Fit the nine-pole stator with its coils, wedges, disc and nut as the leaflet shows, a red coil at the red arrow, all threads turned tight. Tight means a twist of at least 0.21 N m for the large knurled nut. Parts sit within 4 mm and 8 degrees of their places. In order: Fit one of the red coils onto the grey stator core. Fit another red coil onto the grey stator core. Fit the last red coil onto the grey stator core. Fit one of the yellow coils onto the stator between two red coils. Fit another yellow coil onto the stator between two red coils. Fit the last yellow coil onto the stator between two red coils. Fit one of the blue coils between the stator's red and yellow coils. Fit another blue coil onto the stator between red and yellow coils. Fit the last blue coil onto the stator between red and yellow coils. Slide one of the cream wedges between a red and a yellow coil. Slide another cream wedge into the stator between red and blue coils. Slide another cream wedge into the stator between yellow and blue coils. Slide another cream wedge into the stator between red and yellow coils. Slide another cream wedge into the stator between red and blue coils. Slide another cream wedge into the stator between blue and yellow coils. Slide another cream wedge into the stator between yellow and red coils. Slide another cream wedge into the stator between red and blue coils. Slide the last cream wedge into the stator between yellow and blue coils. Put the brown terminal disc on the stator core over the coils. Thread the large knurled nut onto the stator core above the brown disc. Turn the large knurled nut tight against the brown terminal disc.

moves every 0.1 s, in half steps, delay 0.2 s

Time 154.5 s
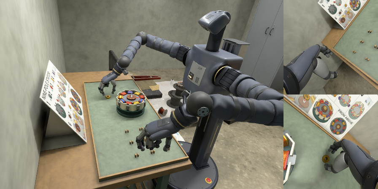C529 R457644507500600500406500465041t515518624i524575625m506574625r490540566l478539560e505572589 L520613363500600500600500495062t515492624i524415625m506415625r490460566l479461560e623572368

R500524500t500504500i500495500m500496500
Rt500504500i500495500m500496500 L500500500
Rt500504500i500495500m500496500
Rt500504500i500497500m500496500
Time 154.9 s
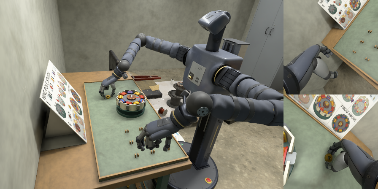C529 R457650507500600500406500465030t515524624i524568625m506569625r490540566l478539560e504574588 L520613364500600500600500495062t515492624i524415625m506415625r490460566l479461560e622572368

Rt500499500i499500500m500495500
Rt500505499i499497499m500499499
Rt501513497i499493498m500496498r500500497l501500498
Rt501516496i499492498m500496498
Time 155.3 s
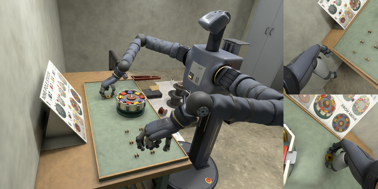C529 R457650507500600500406500465027t515524625i524567626m506566626r490540566l478539560e504574588 L520613364500600500600500495062t515492624i524415625m506415625r490460566l479461560e622572368

Rm500495498r500500497l501500497
R500488500t501514496i499491498m500493498r500500497l501500497
R504470498500498500500r500500497e503480500
R517444488500490500500t501515497r500500497l500500498
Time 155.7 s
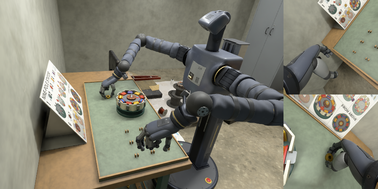C529 R457650507500600500406500465024t515526624i524566625m506566625r490540563l479539557e504574588 L520613364500600500600500495062t515492624i524415625m506415625r490460566l479461560e622572368

R533420475500478500500t501515496r500500497l500500498
R554406459500464500500t501516496l500500498
R571404447500454500500t501517495i499491497m499492497r500501497l500501498
R579418440500450500500t502519495i498490497l500501498
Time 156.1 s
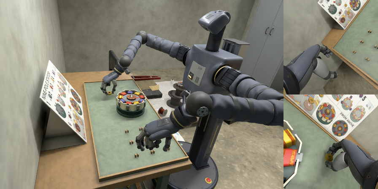C529 R462636503500600500411500455024t515526624i524565626m507566625r490540559l479539554e506566589 L520613364500600500600500495062t515492624i524415625m506415625r490460566l479461560e622572368

R581436437500448500500t502520494i498489497m499491496e503466484
R584462437500446500500r500501499l500501499e497476475
R583484438498446499500e491490470
R575498442500452497500
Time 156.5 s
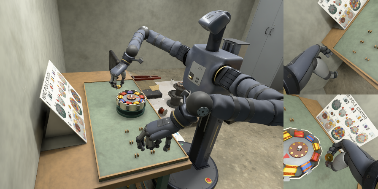C529 R479620490499600500434500425023t515527624i524565626m506565625r490541557l479540552e507559586 L520613364500600500600500495062t515492624i524415625m506415625r490460566l479461560e622572368

R563504450498458499500m500492497r499501499l500501499
R543510468498472499500
R523508485500486500500
R508506496500494500500
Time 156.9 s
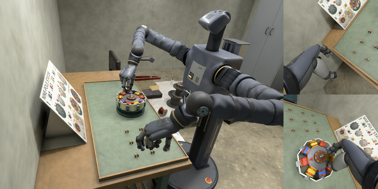C529 R494620478500600500463500407023t515527624i524565626m505565625r490542556l478541551e504560580 L520613363500600500600500495062t515492624i524415625m506415625r490460566l479461560e622571368

R503502500
R500500500
hold
hold
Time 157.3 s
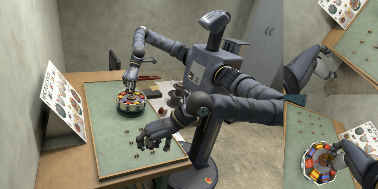C529 R495621477500600500467500406023t515527624i524565626m505565625r490542556l478542551e504560579 L520613364500600500600500495062t515492624i524415625m506415625r490460566l479461560e622571368

R500502500
R500504503
R500506503
R499506502
R500508500
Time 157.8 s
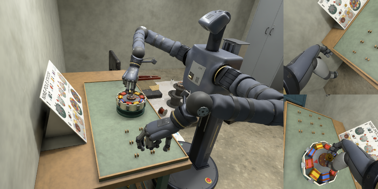C529 R495622477500600500467500406023t515527624i524565626m505565625r490542556l478542551e504560579 L520613364500600500600500495062t515492624i524415625m506415625r490460566l479461560e622572368

R500508500t501519494r500501500
hold
hold
hold
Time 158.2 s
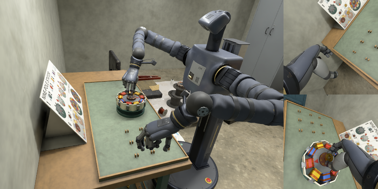C529 R495624477500600500467500406023t515527624i524565626m505565625r490543556l478542551e504561579 L520613364500600500600500495062t515492624i524415625m506415625r490460566l479461560e622571368

R500506500
R500510500
R500510500
R500508500500504500500
R502504501500526500500
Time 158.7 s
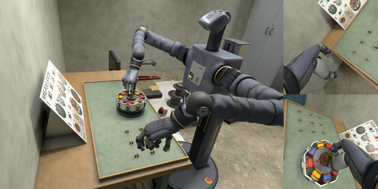C529 R495625477500600500466500406023t515527624i524565626m505565625r490543556l478542551e503562579 L520613364500600500600500495062t515492624i524415625m506415625r490460566l479461560e622571368

R500500500500552500500
R500500500500574500500
R500500500500590500500
R500500500500600500500
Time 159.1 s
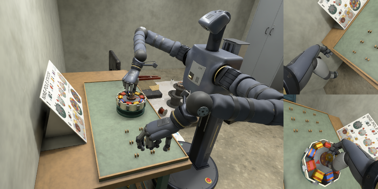C529 R495626477500600500443500418023t515527624i524565626m506565625r490543556l478542551e503560575 L520613364500600500600500495062t515492624i524415625m506415625r490460566l479461560e622571368

R500500500501604498500
R500502500501604498500
R500502500503604500500
R502500501503604500500
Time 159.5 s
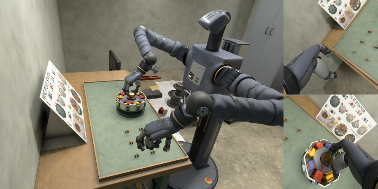C529 R495626477500600499403500477023t514527624i524565626m506565625r490543556l478542551e501557557 L520613364500600500600500495062t515492624i524415625m506415625r490460566l479461560e622571368

R502500501501604498500
R502502501501604498500e517494421
R502502501501602498500e525480428
R502500501500602500500
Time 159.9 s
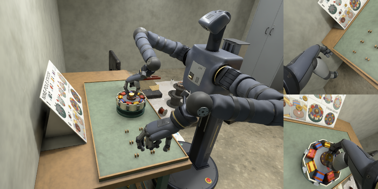C529 R495626477500600499415500552023t514527624i524565626m506565625r490543556l478542551e503556538 L520613363500600500600500495062t515492624i524415625m506415625r490460566l479461560e622572368

R502500501500602500500
R502502501501602498500
R502500501501602498500
R503500500500602500500
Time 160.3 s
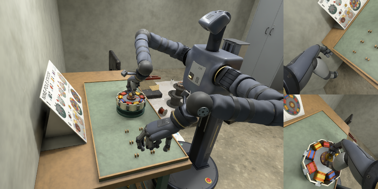C529 R495626477500600500475500597023t515526624i524565626m506565625r490543556l478542551e505559528 L520613363500600500600500495062t515492624i524415625m506415625r490460566l479461560e622572368

R503502500500602500500
R502500501498602499500
R502500501498602499500
R503500500500602500500
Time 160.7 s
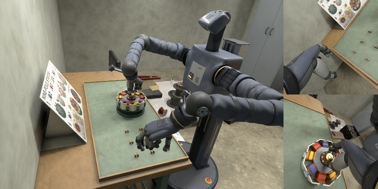C529 R495626477500600501549500587023t515526624i524565626m506565625r490543556l478542551e504565528 L520613364500600500600500495062t515492624i524415625m506415625r490460566l479461560e622572368

R500500500500604500500
R500500500499604502500
R500500500499602502500
R500500500500602500500e491486591
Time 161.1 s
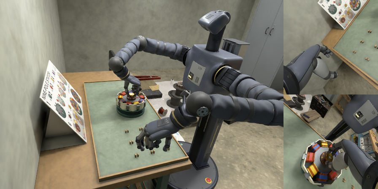C529 R495626477500600500596500528023t515527624i524565626m506565625r490543556l478542551e500567540 L520613364500600500600500495062t515492624i524415625m506415625r490460566l479461560e622572368

R500500500498602499500
R500500500498604499500
R500500500500604500500
R500500500500602500500e521452573
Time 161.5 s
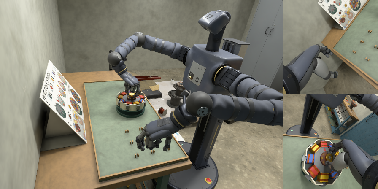C529 R495626477500600501589500454023t515526624i524565626m506565625r490543556l478542551e499564559 L520613364500600500600500495062t515492624i524415625m506415625r490460566l479461560e622572368

R498500499499600502500i498488496m501492497
R500500500499588502500
R500500500499570502500
R500500500500540500500
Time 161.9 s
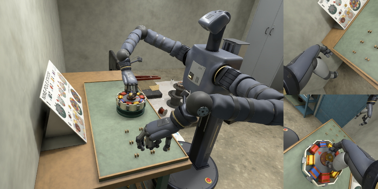C529 R496626477500600501533501406023t514526624i524565625m506565625r490543556l478542551e505551571 L520613364500600500600500495062t515492624i524415625m506415625r490460566l479461560e622572368

R500500500500514500500
hold
Rt504520495i498489497
Rt504516496i498491497m500494498
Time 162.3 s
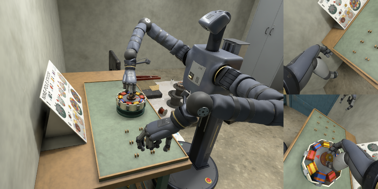C529 R496626477500600500508500400023t513526624i524564625m507565625r490543556l478542551e508545571 L520613363500600500600500495062t515492624i524415625m506415625r490460566l479461560e622572368

Rt501506499i499497499m500498499
R500498500t499499500i500501500m500501500
Rt499498500i500502500m500502500
R500498500500498500500t500497500i500503500m500503500
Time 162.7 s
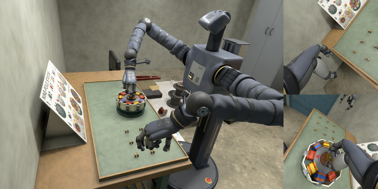C529 R496626477500600500509500400027t514525624i524566626m507567625r490543556l478542551e508545571 L520613364500600500600500495062t515492624i524415625m506415625r490460566l479461560e622572368

R500496500500476500500t500496500i500504500m500504500
R500496500500450500500t501492500i500510500m500509500r500499502l500499501
R497498500500426500500t501494500r500498506l501498505
R497500500500406500500r500499504l500498504
R500500500500398500500r500499503l501498504
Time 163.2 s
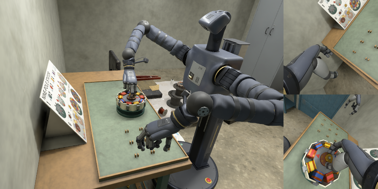C529 R496625477500600500533501406040t514518624i524574626m507574625r490542557l478541551e503555570 L520613364500600500600500495062t515492624i524415625m506415625r490460566l479461560e622572368

R501500498500396500500r500498504l501499504
R501500498500396500500l501500504
R501500498500394500500m499500500
R500500500502394501500r500500502e507508398
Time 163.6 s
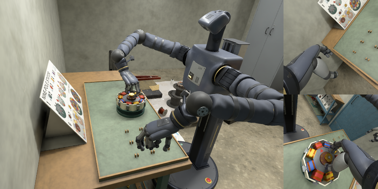C529 R495625477500600500589500454045t514516624i524577625m507577625r490540563l479539557e499566555 L520613364500600500600500495062t515492624i524415625m506415625r490460566l479461560e622572368

R501502498502396501500r500501501l500500501
R501500498502396501500r500501501
R502500501503396503500
R500500500502396504500e525472440
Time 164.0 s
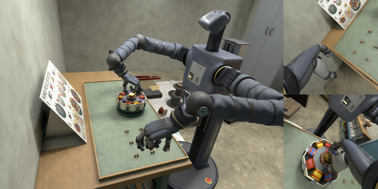C529 R495625477501600499595500530046t514516624i524577625m506577625r490540565l479539559e501568536 L520613363500600500600500495062t515492624i524415625m506415625r490460566l479461560e622572368

R500500500500396503500e530448450
R500498500500394503500e529444464
R500498500502394501500
R499500502502396501500
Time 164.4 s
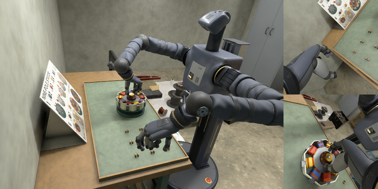C529 R495625477500600499547501588046t514516624i524577625m506577625r490540566l479539560e506560526 L520613364500600500600500495062t515492624i524415625m506415625r490460566l479461560e622572368

R500500500500396500500
R500500500499396502500
R502498501499398502500e501464537
R502498501500398500500
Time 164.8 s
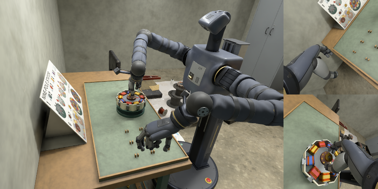C529 R495625477500600500470500595046t514516624i524577625m506577625r490540566l479539560e507554529 L520613363500600500600500495062t515492624i524415625m506415625r490460566l479461560e622572368

R500500500500396500500e488486562
R499500502500396500500
R499500502500398500500
R502500501500398500500
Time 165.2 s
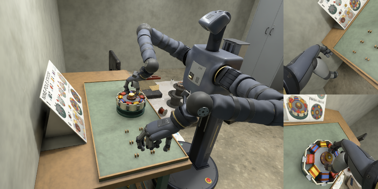C529 R495625477500600500412500547046t514516624i524577625m506577625r490540566l479539560e505549542 L520613363500600500600500495062t515492624i524415625m506415625r490460566l479461560e622572368

R502500501500396500500
R499498502497396500500
R499500502498398499500e499520600
R499502502498406499500
